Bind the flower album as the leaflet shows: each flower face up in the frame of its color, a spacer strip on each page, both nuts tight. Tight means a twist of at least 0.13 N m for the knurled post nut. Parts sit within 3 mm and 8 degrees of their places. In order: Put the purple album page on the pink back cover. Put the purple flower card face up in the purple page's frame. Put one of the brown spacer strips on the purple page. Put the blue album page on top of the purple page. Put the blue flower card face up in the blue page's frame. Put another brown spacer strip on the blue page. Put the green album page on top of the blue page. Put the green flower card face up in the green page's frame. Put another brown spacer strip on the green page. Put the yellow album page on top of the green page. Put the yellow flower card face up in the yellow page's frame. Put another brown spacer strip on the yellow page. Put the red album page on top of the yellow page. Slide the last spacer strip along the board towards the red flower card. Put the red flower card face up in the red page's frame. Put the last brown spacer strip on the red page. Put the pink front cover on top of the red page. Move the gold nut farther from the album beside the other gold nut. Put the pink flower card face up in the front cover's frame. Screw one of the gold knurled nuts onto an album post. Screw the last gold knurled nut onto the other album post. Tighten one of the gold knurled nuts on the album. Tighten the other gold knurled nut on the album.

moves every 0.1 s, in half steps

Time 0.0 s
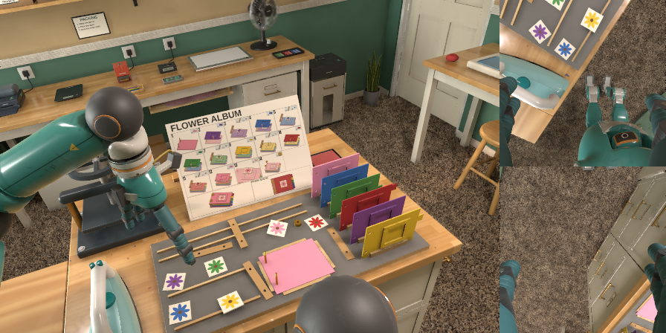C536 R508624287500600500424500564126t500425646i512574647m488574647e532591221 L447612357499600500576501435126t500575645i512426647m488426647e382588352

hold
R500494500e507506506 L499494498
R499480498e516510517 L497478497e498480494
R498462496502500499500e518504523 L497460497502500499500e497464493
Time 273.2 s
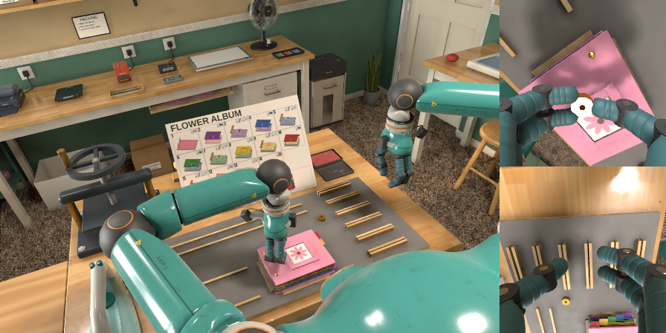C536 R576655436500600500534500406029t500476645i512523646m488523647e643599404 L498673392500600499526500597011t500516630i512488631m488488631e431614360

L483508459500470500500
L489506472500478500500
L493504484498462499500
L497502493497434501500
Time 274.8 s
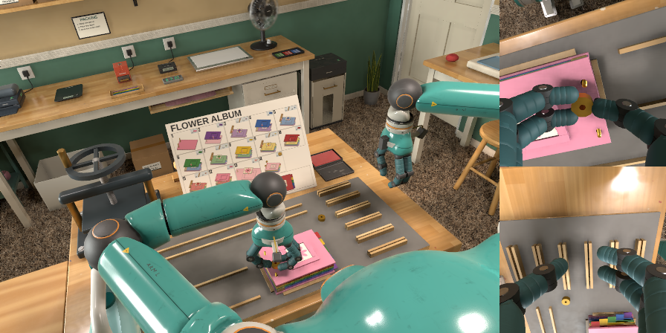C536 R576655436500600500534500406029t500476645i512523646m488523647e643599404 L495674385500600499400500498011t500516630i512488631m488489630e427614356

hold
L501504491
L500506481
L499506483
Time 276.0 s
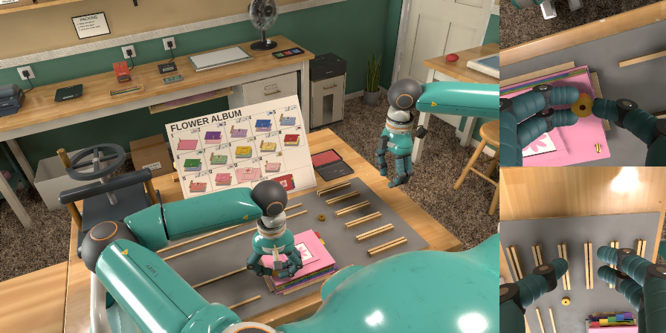C536 R576655436500600500534500406029t500476645i512523646m488523647e643599404 L495676382500600499400500498011t500516630i512488631m488489630e426614355

Lm500501500
hold
hold
Lm500502499
L501504498t500496498i500503498m500503499
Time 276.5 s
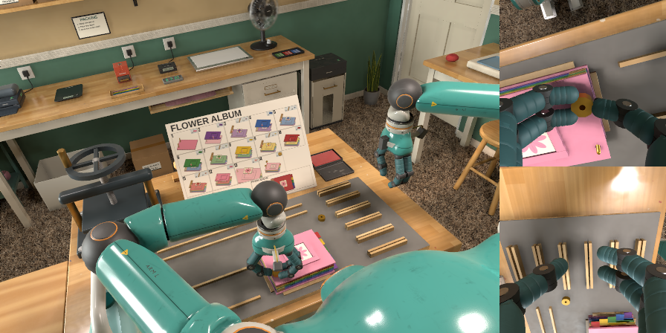C536 R576655436500600500534500406029t500476645i512523646m488523647e643599404 L495677382500600499400500498011t500516630i512488631m488488631e426614355

hold
L501504498
L501502498500502500500
L501502498503506499500
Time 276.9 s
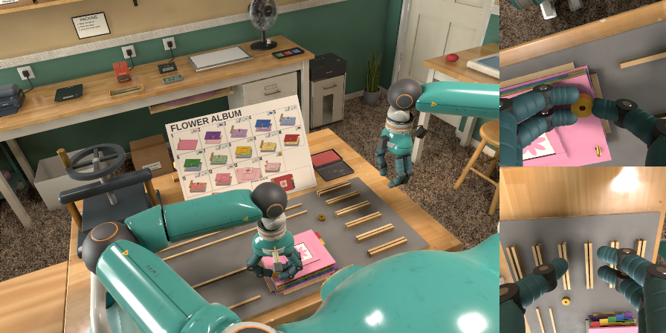C536 R576655436500600500534500406029t500476645i512523646m488523647e643599404 L495677382500600499400500498011t500516630i512489630m488489631e426615355

L501502498503508499500i500503498m500503498
L501502498500516500500t500495498i500504498m500504498
L501502498499552502500
L501500498499584502500
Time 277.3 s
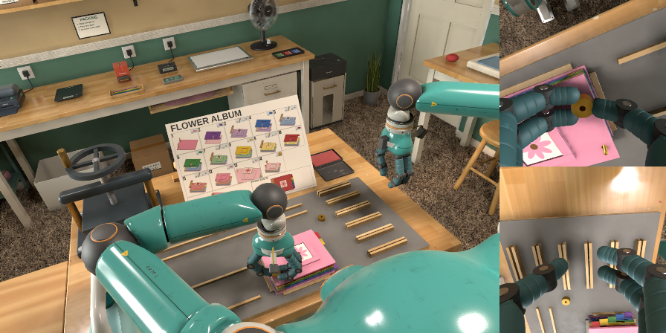C536 R576655436500600500534500406029t500476645i512523646m488523647e643599404 L495678382500600500401500517010t500516629i512489630m488489630e426615355

L501500498500578500500
L501502498500554500500
L501502498500542500500
L501500498500538500500
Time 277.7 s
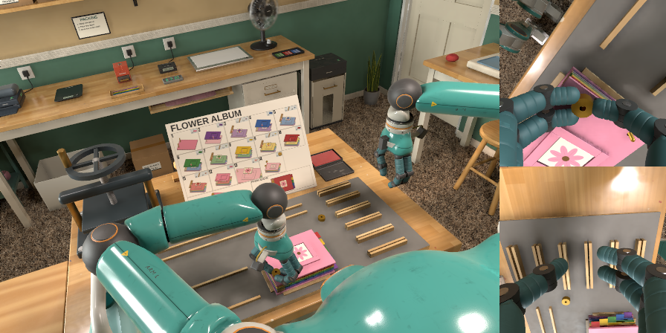C536 R576655436500600500534500406029t500476645i512523646m488523647e643599404 L495678382500600500417500555010t500516630i512489630m488489630e426615355

L501500498500538500500
L501502498502542501500
L501502498502568501500e502494501
L501502498500596500500
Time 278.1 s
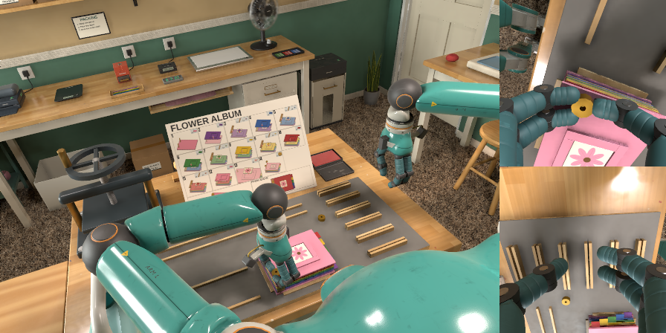C536 R576655436500600500534500406029t500476645i512523646m488523647e643599404 L495678382500600500445500584010t500516630i512489630m488489630e426615355

L501500498499608502500
L501500498499612502500
L501502498502612501500
L501502498502612501500
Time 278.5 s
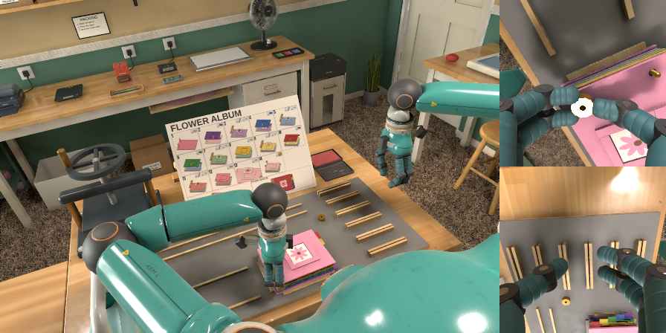C536 R576655436500600500534500406029t500476645i512523646m488523647e643599404 L495678382500600500513500599010t500516630i512489630m488489630e426615355

L501500498500612500500e500494500
L501502498500612500500
L500502500502612501500
L500502500502612501500
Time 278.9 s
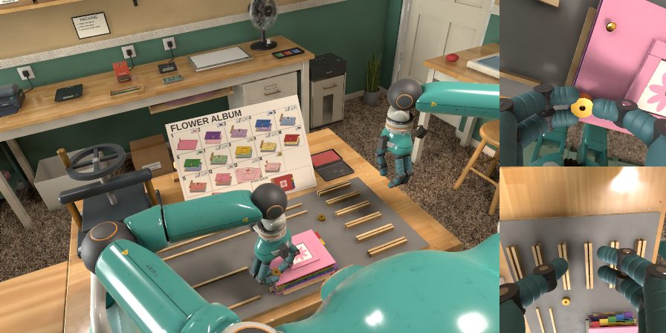C536 R576655436500600500534500406029t500476645i512523646m488523647e643599404 L496678382501600500581499558010t500516629i512489630m488489630e426614355

L501502498501612503500
L501502498499612502500
L500502500500612500500e500494500
L500502500500610500500
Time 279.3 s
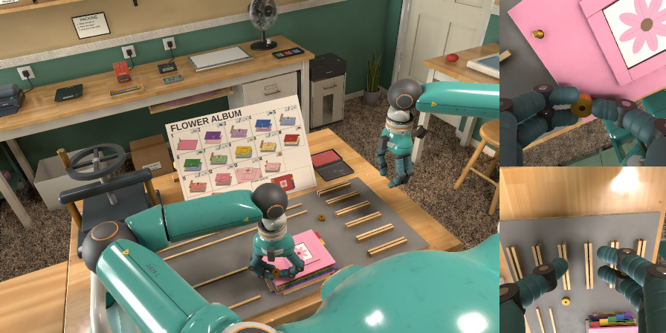C536 R576655436500600500534500406029t500476645i512523646m488523647e643599404 L496678382500600500595499469010t500516629i512489630m488489630e426614355

L498502499502610501500
L500502500502612501500
L500502500502612501500
L500502500500610500500
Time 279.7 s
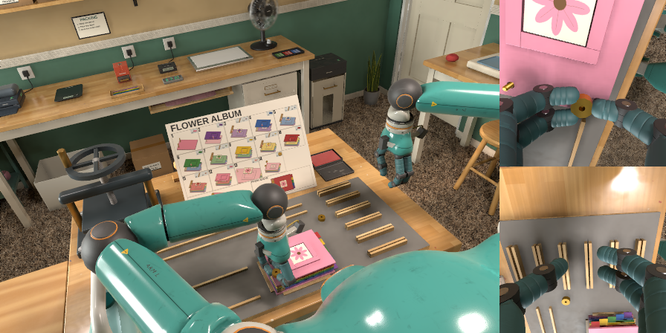C536 R576655436500600500534500406029t500476645i512523646m488523647e643599404 L496678382500600500542500409010t500516629i512489630m488489630e426614355

L500502500499610502500e502494501
L500502500501612503500
L500502500502612501500
L500502500500610500500
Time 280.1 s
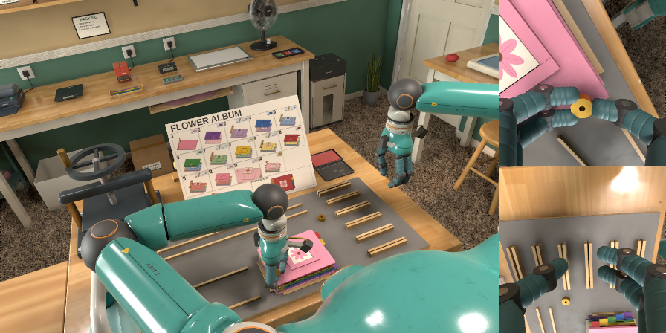C536 R576655436500600500534500406029t500476645i512523646m488523647e643599404 L495678382500600500472500404010t500516629i512489630m488489630e426613355

L500502500500610500500
L500502500500604500500
L500502500500566500500
L501502498500524500500
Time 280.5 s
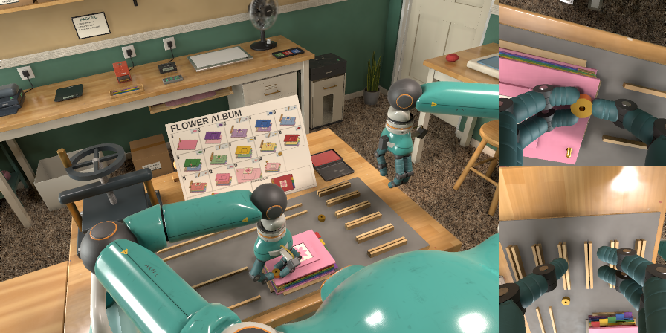C536 R576655436500600500534500406029t500476645i512523646m488523647e643599404 L495678382501600500412500452010t500516629i512489630m488489630e426614354

hold
hold
L500500500500500500500
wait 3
L500502500500496500500t500497499i500502500m500502499
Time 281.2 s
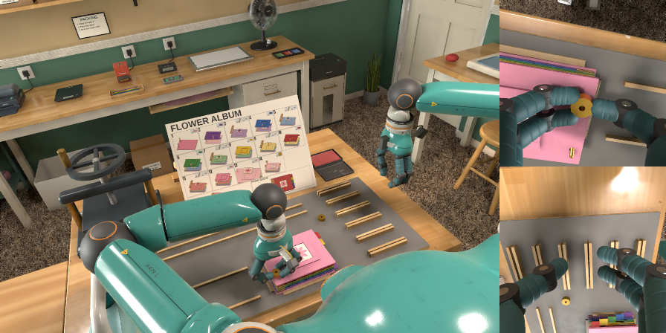C536 R576655436500600500534500406029t500476645i512523646m488523647e643599404 L495678382501600500411501454010t500516629i512489630m488489630e426614354

L501502498500494500500t500499500i500501500m500501500
L501502498500492500500t500501500i500499500m500499500
L500502500500484500500t500503500i500497500m500498500
L500502500500448500500t500504500i500496500m500496500
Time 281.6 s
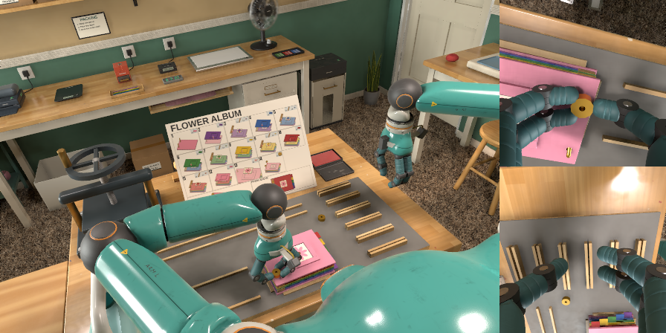C536 R576655436500600500534500406029t500476645i512523646m488523647e643599404 L495678382501600500415501448013t500518630i512488630m488488630e426614354

L500502500500410500500t500504500i500496500m500496500
L500500500498392499500i500497500
L500500500498388499500t500500499i500497500m500497500
L500500500500388500500t500499500e502496501
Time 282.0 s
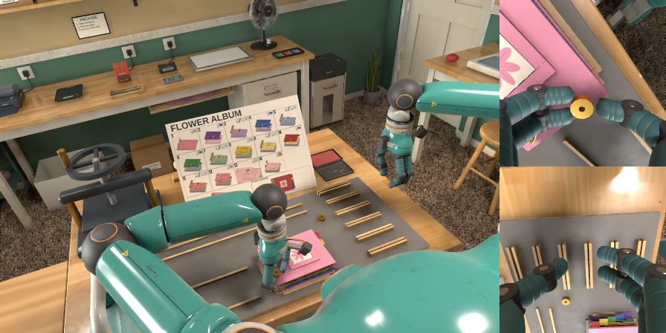C536 R576655436500600500534500406029t500476645i512523646m488523647e643599404 L495678382500600500472500404020t500521629i512483630m488484631e426615355

L500500500500388500500i500498500m500498500
L500498500500388500500
L500500500498388499500
L500500500499388497500
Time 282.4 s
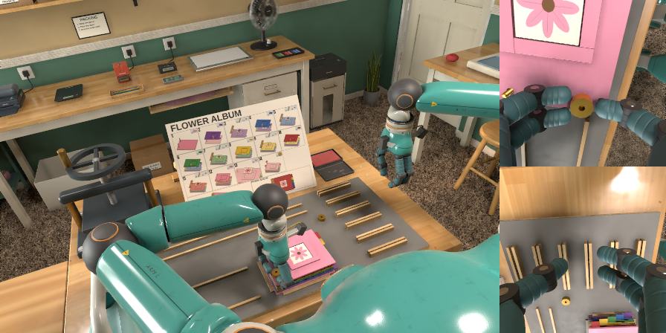C536 R576655436500600500534500406029t500476645i512523646m488523647e643599404 L495678382500600500552500414021t500520630i512482631m488482631e426615355

L500500500501388498500
L500500500500388500500e502496501
L500500500498388499500
L500500500498388499500
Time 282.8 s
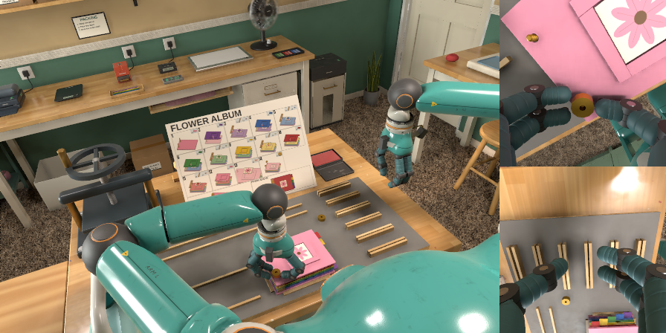C536 R576655436500600500534500406029t500476645i512523646m488523647e643599404 L495678382500600500598500481021t500520630i512482631m488482631e426615354

L500500500500388500500
L500500500500388500500
L500500500500388500500e500498500
L500502500498388499500
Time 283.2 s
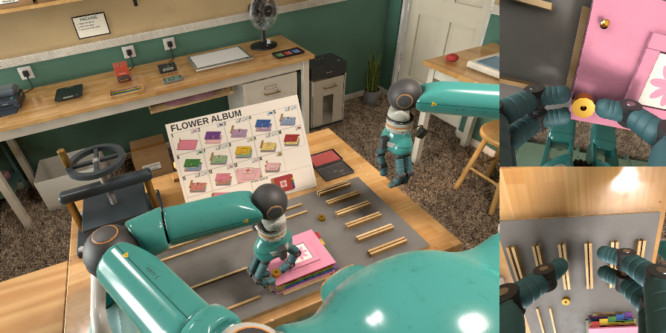C536 R576655436500600500534500406029t500476645i512523646m488523647e643599404 L495678382500600500581500559021t500520630i512482631m488482631e426616354

L500500500498388499500
L501500498500388500500
L500500500500388500500
L500500500500388500500e499498502
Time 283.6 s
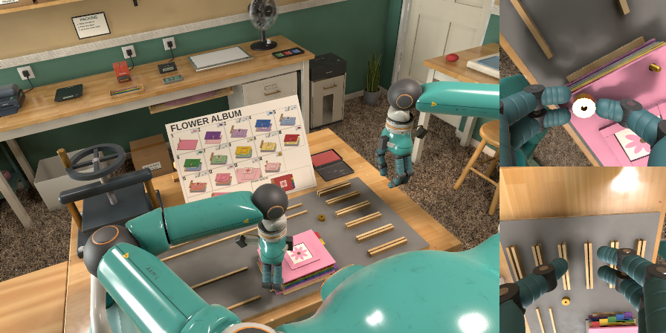C536 R576655436500600500534500406029t500476645i512523646m488523647e643599404 L495678382500600500521500598021t500520630i512482631m488482631e426617354

L500500500500386500500
L500500500500388500500
L500500500499388497500
L500500500499388497500
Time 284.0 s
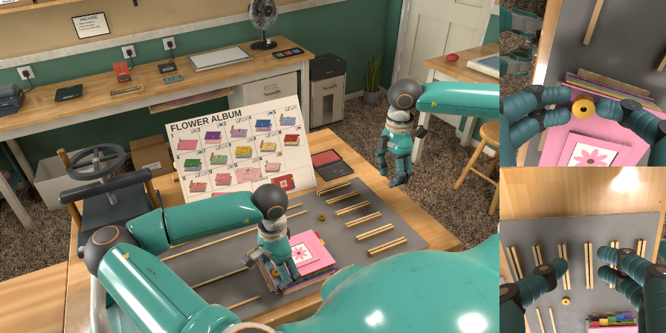C536 R576655436500600500534500406029t500476645i512523646m488523647e643599404 L495678382500600500433500575021t500520630i512482631m488482631e426617354

L500500500500388500500e500498500
L500500500500388500500
L502500501500396500500
L500500500498434499500
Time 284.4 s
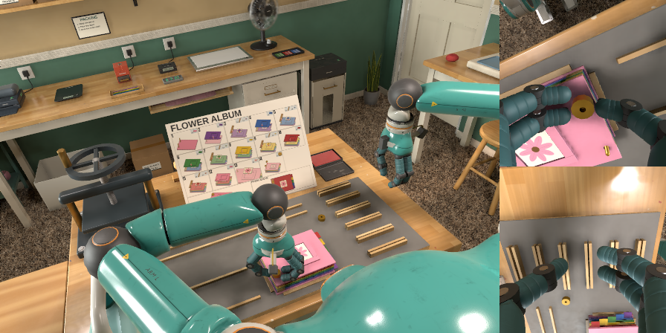C536 R576655436500600500534500406029t500476645i512523646m488523647e643599404 L495678382500600500401500512021t500520630i512482631m488482631e426617355

L500500500
L500500500500496500500
hold
hold
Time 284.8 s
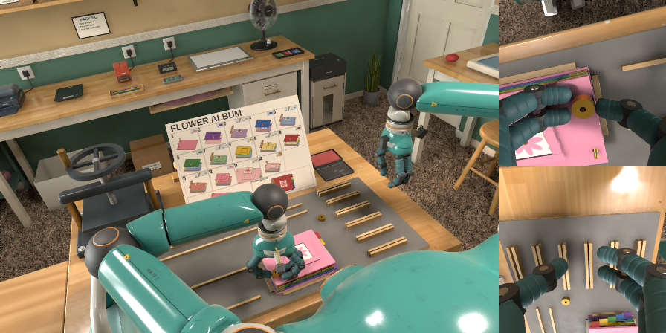C536 R576655436500600500534500406029t500476645i512523646m488523647e643599404 L496678382500600500400500492021t500520630i512482631m488482631e426618355

L500500500500502500500t500495500i500504500m500504500
L500500500500506500500t500494500i500505500m500505500
L500500500500508500500t500498500i500505500m500505500
L500500500500516500500t500501499i500505500m500505500
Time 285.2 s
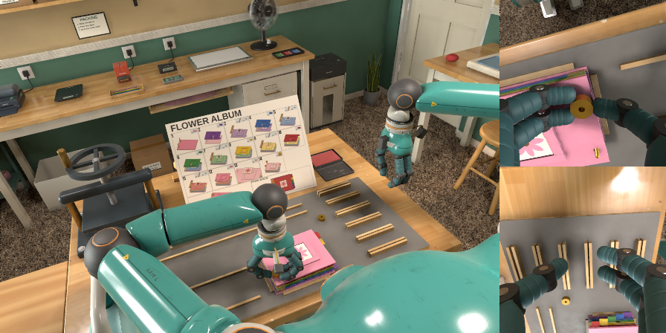C536 R575655436500600500534500406029t500476645i512523646m488523647e643599404 L495678382500600500400500496014t500517630i512486631m488485631e426618355

L502502501500552500500i500505500m500500499
L502502501500590500500i500505500m500499500
L500500500500608500500t500498499i500500499m500501499e500492500
L500500500502612501500t500495498i500501498m500504499
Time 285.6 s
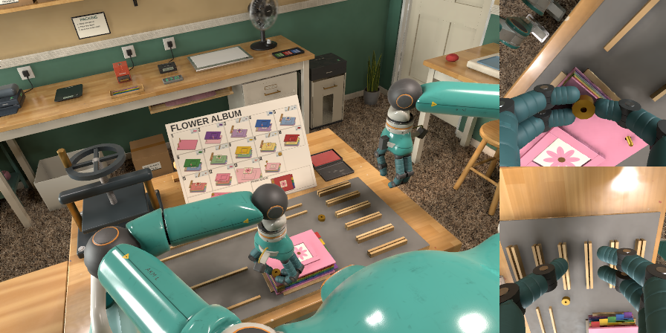C536 R576655436500600500534500406029t500476645i512523646m488523647e643599404 L495678382500600500419500558014t500518629i512488631m488486630e426617355

L500500500502612501500t500493497i500503497m500506498
L500500500500612500500
L500500500500612500500t500493497i500505498m500505498
L500500500502612501500
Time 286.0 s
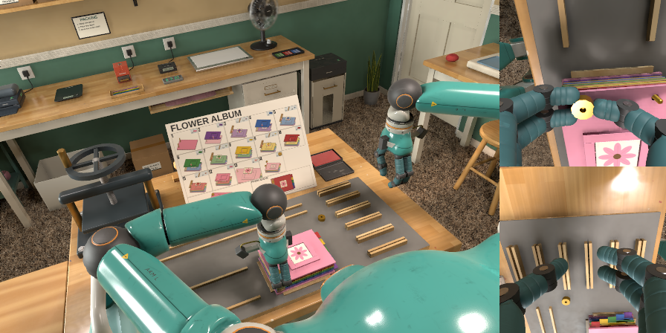C536 R576655436500600500534500406029t500476645i512523646m488523647e643599404 L495678382501600500488500599011t500517629i512489630m488488630e426617354

L501498498502612501500m500505498e502492501
L501498498501614503500
L501500498501614503500
L501500498500612500500
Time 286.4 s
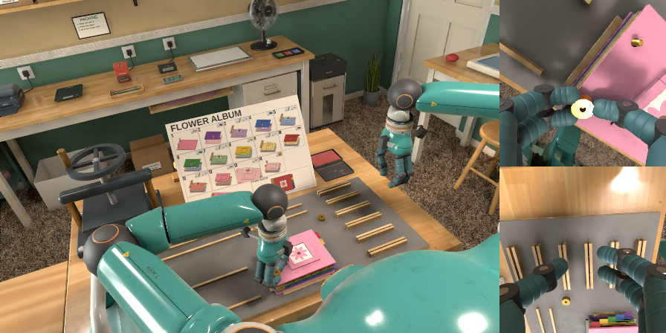C536 R576655436500600500534500406029t500476645i512523646m488523647e643599404 L495678382500600500566500575011t500517629i512489630m488489630e426616355

L501500498500612500500
L501500498500612500500
L501500498502612501500e500492500
L501500498502612501500
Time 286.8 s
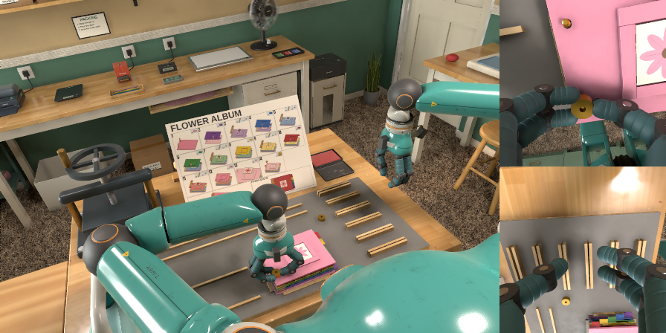C536 R576655436500600500534500406029t500476645i512523646m488523647e643599404 L496678382500600500599500513010t500516629i512489630m488489630e426616355

L501500498500614500500
L501500498500614500500
L499500497502612501500
L498500499502612501500
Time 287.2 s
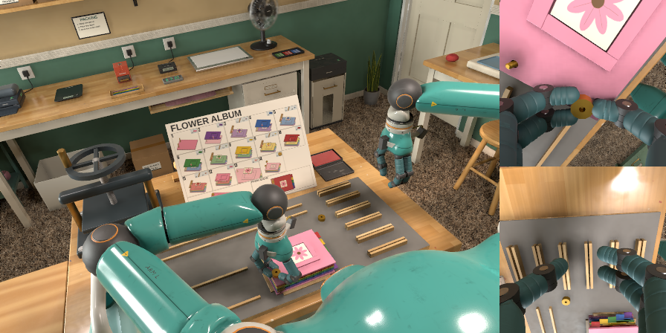C536 R576655436500600500534500406029t500476645i512523646m488523647e643599404 L496678382500600500576500435010t500516629i512489630m488489630e426615354

L500500500499612502500e502492501
L500500500499612502500
L500500500502612501500
L500500500502612501500
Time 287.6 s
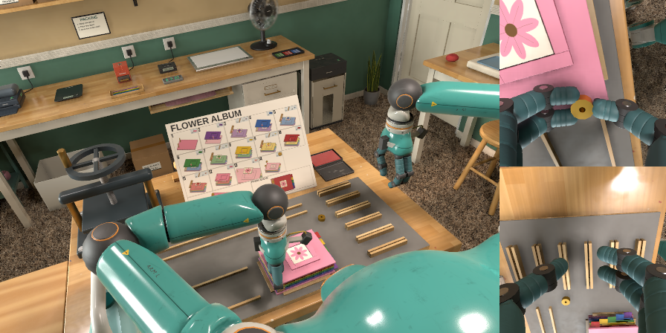C536 R576655436500600500534500406029t500476645i512523646m488523647e643599404 L496678382500600500493500400010t500516629i512489630m488489630e426615355

L500500500500612500500
L500500500500612500500
L500500500500612500500e499492502
L500500500502606501500
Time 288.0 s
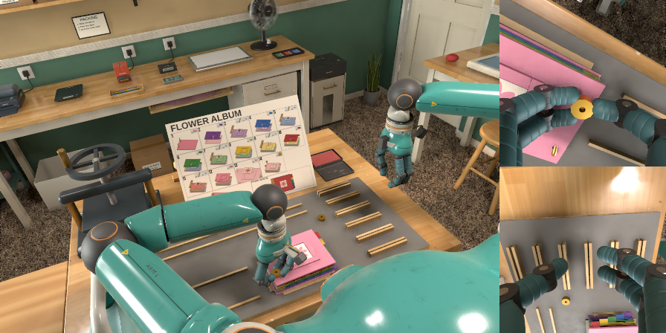C536 R576655436500600500534500406029t500476645i512523646m488523647e643599404 L495678382500600500422500437010t500516629i512489630m488489630e426614355

L500500500502568501500
hold
hold
hold
L500500500500498500500t500497499i500502499m500503499
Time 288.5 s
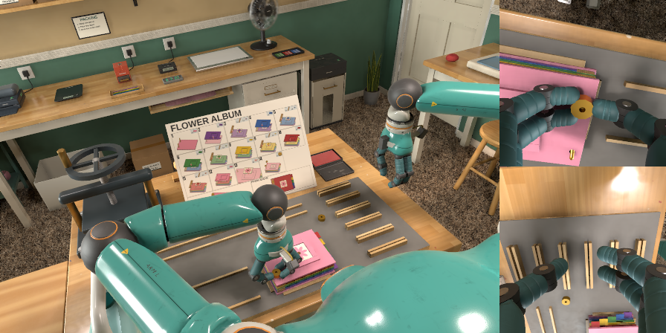C536 R576655436500600500534500406029t500476645i512523646m488523647e643599404 L495678382500600500411500454010t500516629i512489630m488489630e426614355

L500500500500494500500t500499500i500501500m500501500
L500498500500492500500t500502500i500498500m500499500
L500498500498484499500t500503500i500497500m500497500
L500500500498448499500t500504500i500496500m500496500
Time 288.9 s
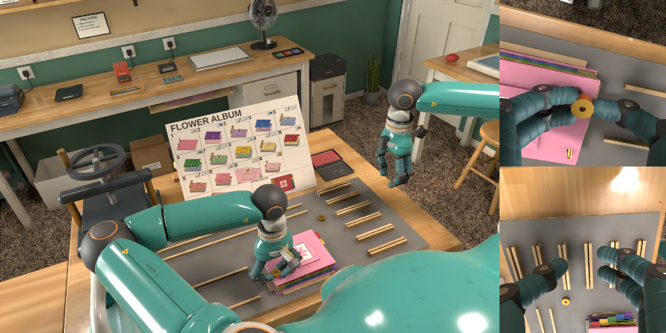C536 R576655436500600500534500406029t500476645i512523646m488523647e643599404 L496678382501600500415500448014t500518630i512487631m488487631e426614355

L500500500500410500500i500496500
L500500500500392500500t500501500i500496500m500496500
L500500500500388500500i500497500
L500500500498388499500t500499500e500496500
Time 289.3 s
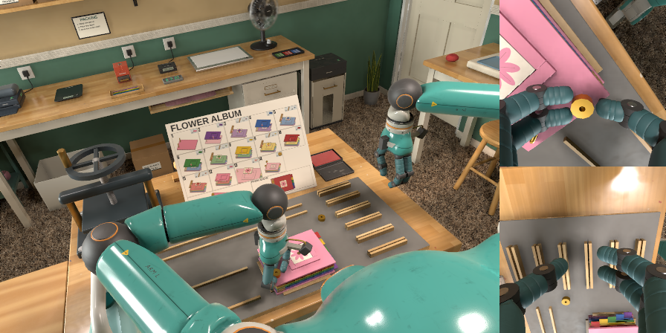C536 R576655436500600500534500406029t500476645i512523646m488523647e643599404 L495678382500600500471500404021t500521629i512483631m488483631e426615355

L500500500498388499500
L500500500500388500500i500499500
L500500500500388500500
L500500500500388500500
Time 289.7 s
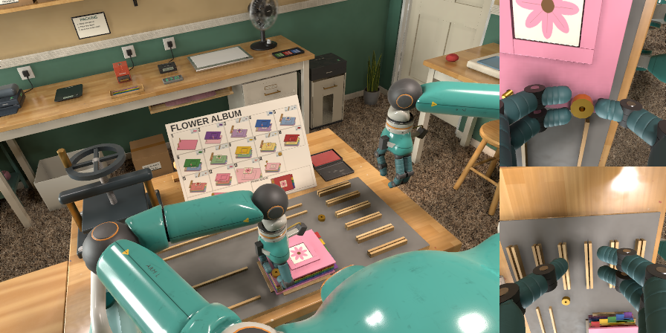C536 R576655436500600500534500406029t500476645i512523646m488523647e643599404 L496678382500600500542500409021t500520629i512482631m488482631e426615355

L500500500501388498500
L500500500501388498500e499498497
L500500500498388499500
L500500500498388499500
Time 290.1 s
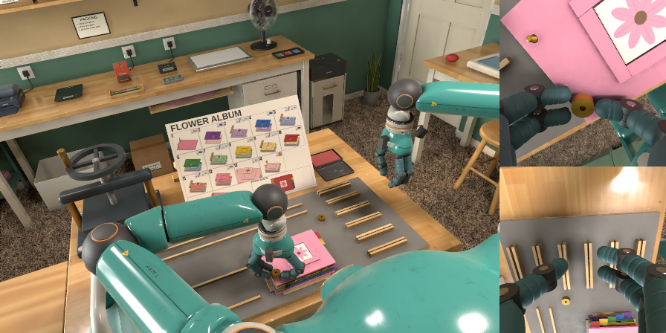C536 R576655436500600500534500406029t500476645i512523646m488523647e643599404 L495678382500600500595500470021t500520629i512482631m488482631e426615355

L501500498498388499500
L500500500500388500500
L500500500500388500500e500498500
L500500500500388500500
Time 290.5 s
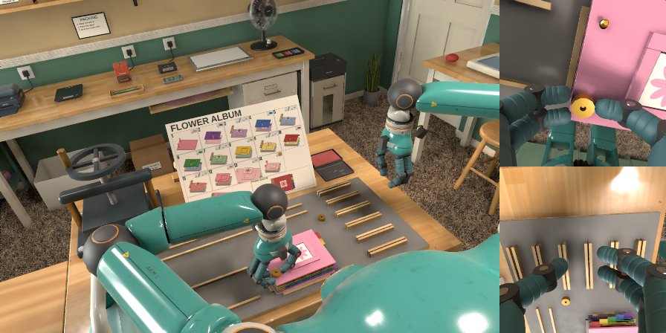C536 R576655436500600500534500406029t500476645i512523646m488523647e643599404 L495678382500600500581500559021t500520629i512482631m488482631e426616355

L500500500500388500500
L500500500499388497500
L500500500499388497500
L500500500500388500500e501498503
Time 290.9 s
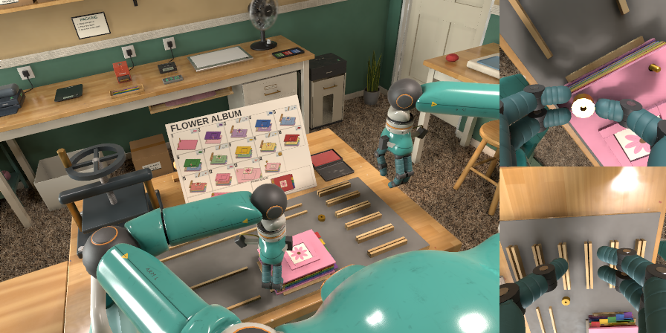C536 R576655436500600500534500406029t500476645i512523646m488523647e643599404 L495678382501600500511500599021t500520629i512482631m488482631e426617354

L500500500500388500500
L500500500498388499500
L500500500498388499500
L500500500500388500500
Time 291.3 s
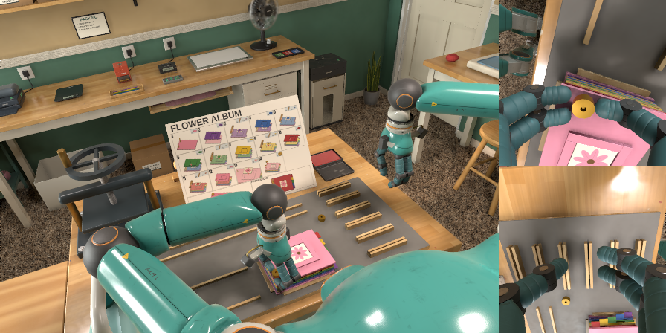C536 R576655436500600500534500406029t500476645i512523646m488523647e643599404 L495678382500600500442500581021t500520629i512482631m488482631e426617355

L500500500500388500500e500496500
L500500500498388499500
L500500500498396499500
L500500500500434500500
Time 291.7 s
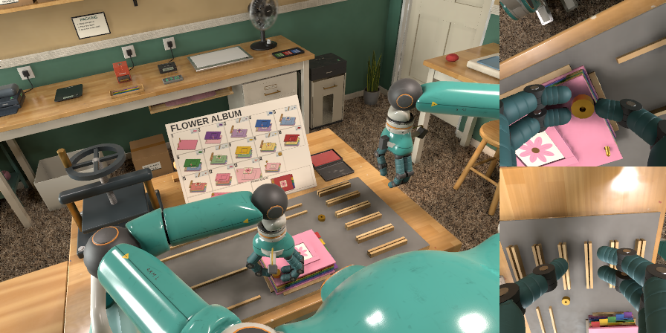C536 R576655436500600500534500406029t500476645i512523646m488523647e643599404 L495678382500600500400500504021t500520629i512482631m488482631e426617355

L500500500500474500500
hold
hold
L500500500500504500500t500495500i500504500m500504500
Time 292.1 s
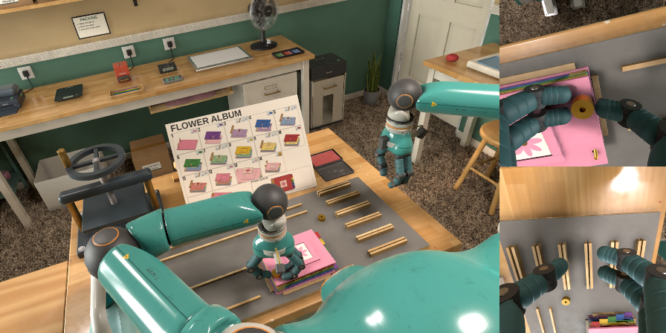C536 R576655436500600500534500406029t500476645i512523646m488523647e643599404 L495678382500600500400500492021t500520629i512482631m488482631e426617355

L500500500500508500500i500505500m500505500
L500500500500508500500t500495500i500505500m500505500
L502500501500516500500t500502500i500505500m500505500
L502500501500552500500i500505500m500501500
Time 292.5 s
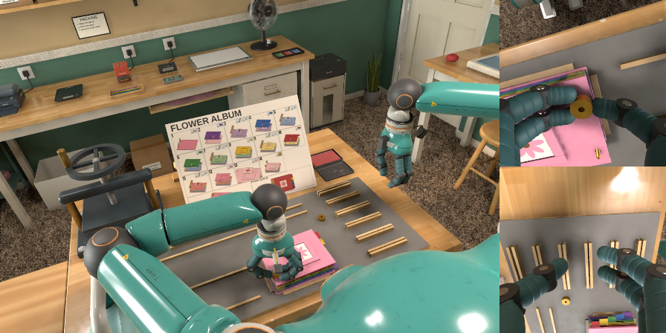C536 R575655436500600500534500406029t500476645i512523646m488523647e643599404 L495678382500600500400500498013t500516630i512486631m488486631e426617355

L502500501502590501500i500505500
L500500500502608501500t500499499i500500499m500501499
L498500499500612500500t500496498i500502498m500503498e500492500
L498500499500612500500t500493497i500504497m500505498
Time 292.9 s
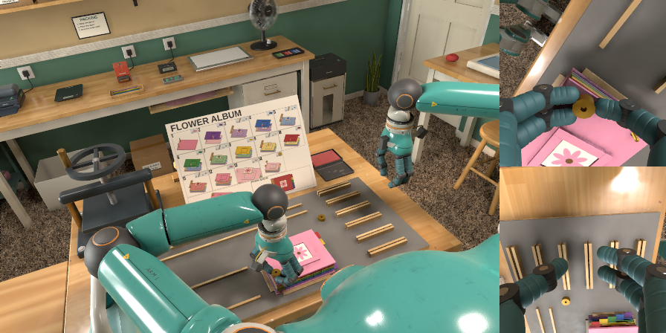C536 R576655436500600500534500406029t500476645i512523646m488523647e643599404 L496678382500600500426500567014t500519630i512488631m488488631e426617355

L500500500502612501500t500492496i500505497m500506497
L500500500502612501500t500493497
L500500500500612500500t500493497i500505498
L500500500499612502500
